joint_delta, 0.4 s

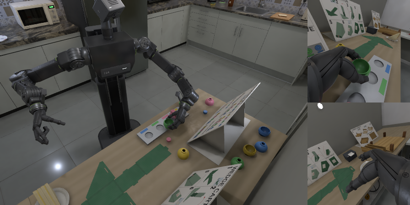R joints -31 72 39 123 56 -42 96, 506 -388 232, 59 60 -53, 71 -70 0, 81, tips 13 -11 103, 20 89 104, 5 90 105, -8 34 56, -18 33 50. L joints 32 40 -29 88 93 -59 9, 545 148 64, -26 -72 -64, -94 34 0, 52, tips 13 -7 105, 20 -71 105, 5 -72 105, -9 -35 48, -18 -34 43. Torso joints 711. Base. Camera 1115 -247 796, -68 35 -65, 46 89 0

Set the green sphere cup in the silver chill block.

R500500501500500500500500t500500500r500500500l500499501 L452529498594400589651485t501481498i499510500m500510499r500500500l500500500
